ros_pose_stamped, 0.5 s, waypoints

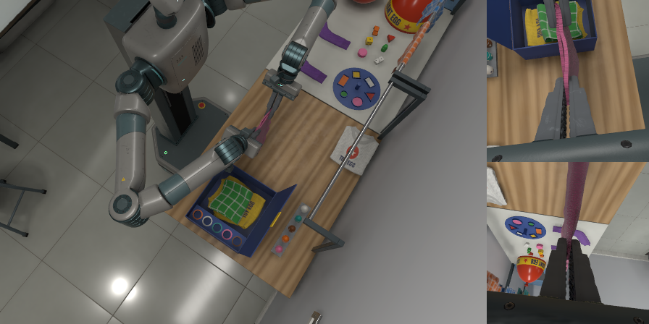R 493 -104 406, 1 67 -74, -100 1 0, 5. L 495 -11 393, 0 -48 -88, -100 0 0, 5. Base. Camera 709 -545 1586, -15 26 -95, 84 55 1
right_pose: {position: {x: 0.4933, y: -0.1037, z: 0.4062}, orientation: {x: -0.657, y: 0.661, z: 0.254, w: 0.258}}
right_gripper: {position: 0.0050}
left_pose: {position: {x: 0.4952, y: -0.0107, z: 0.3928}, orientation: {x: 0.685, y: -0.686, z: 0.176, w: 0.172}}
left_gripper: {position: 0.0050}
base: {forward: 0.0000, left: 0.0000, turn_left: 0.000}

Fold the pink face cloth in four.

right_pose: {position: {x: 0.4817, y: -0.1512, z: 0.3964}, orientation: {x: -0.659, y: 0.664, z: 0.249, w: 0.251}}
right_gripper: {position: 0.0000}
left_pose: {position: {x: 0.4837, y: -0.0565, z: 0.3883}, orientation: {x: 0.692, y: -0.693, z: 0.145, w: 0.143}}
left_gripper: {position: 0.0000}
base: {forward: 0.0001, left: 0.0001, turn_left: 0.000}
